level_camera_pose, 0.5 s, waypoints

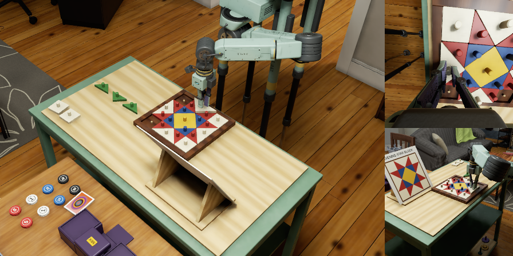R 74 1149 1353, 0 100 0, -62 0 -79, 10. Base. Camera 2038, 2 69 72, 100 -3 0
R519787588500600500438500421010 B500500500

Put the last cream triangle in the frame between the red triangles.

R519790588500600500438500421007
